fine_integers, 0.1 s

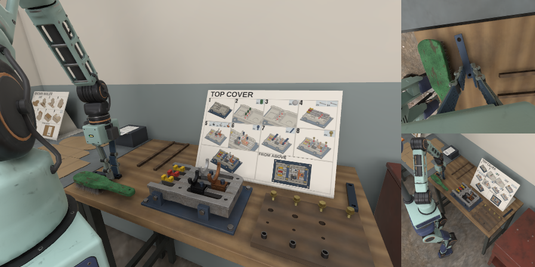R 296 355 9, 0 -1 -100, 91 41 -1, 17. Base. Camera 53 -311 360, 68 64 -34, 67 -74 -6
29560,35531,880,17118,26305,-141,1734,0,0,0

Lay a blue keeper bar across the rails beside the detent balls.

29561,35528,1287,17137,26297,-121,765,-2,5,1
